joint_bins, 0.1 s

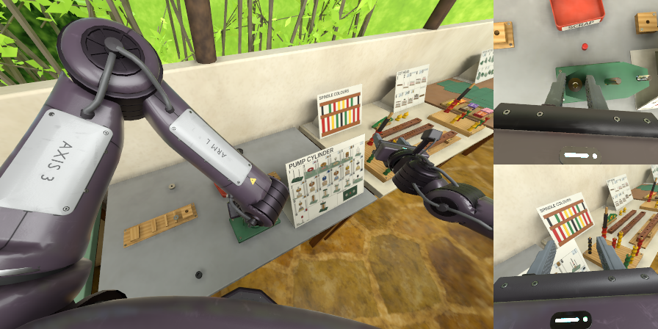R joints 77 87 -96 115 12 -42 -93, 618 -424 357, 95 -24 -18, -24 -97 0, 61. L joints 118 -3 -125 120 -68 -12 49, 414 48 188, 47 18 -87, 37 -93 0, 29. Torso joints 821. Base. Camera 134 5 711, 67 7 -74, 10 -99 0

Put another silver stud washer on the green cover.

128 128 128 128 128 128 128 142 131 129 132 132 125 131 131 68 128 128 128 128
